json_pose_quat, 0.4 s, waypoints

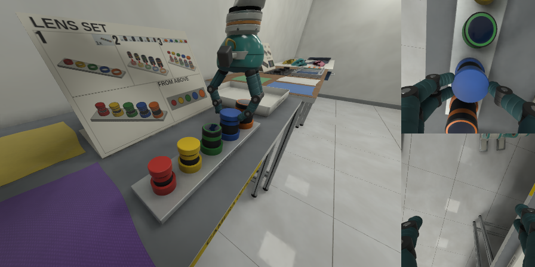R 412 -295 255, 1 0 -100, 0 100 0, 126, tips 0 -75 146, 12 74 147, -12 74 147. L 501 63 83, 0 -1 -100, 24 97 -1, 44, tips 0 35 145, 12 -26 145, -12 -26 147. Base. Head 20 32. Camera 189 31 209, 80 29 -53, 34 -94 0
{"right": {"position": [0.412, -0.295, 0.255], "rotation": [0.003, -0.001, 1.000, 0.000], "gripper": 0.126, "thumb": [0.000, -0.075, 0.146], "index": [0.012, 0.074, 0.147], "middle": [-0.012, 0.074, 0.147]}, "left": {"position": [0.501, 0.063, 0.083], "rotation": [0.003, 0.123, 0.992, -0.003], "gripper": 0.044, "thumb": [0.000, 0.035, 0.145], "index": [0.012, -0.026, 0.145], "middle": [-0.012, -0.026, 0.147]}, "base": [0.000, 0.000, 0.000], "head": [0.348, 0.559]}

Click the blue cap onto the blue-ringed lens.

{"left": {"position": [0.500, 0.063, 0.083], "gripper": 0.055, "thumb": [0.000, 0.042, 0.145], "index": [0.012, -0.032, 0.146], "middle": [-0.012, -0.032, 0.147]}, "head": [0.346, 0.558]}
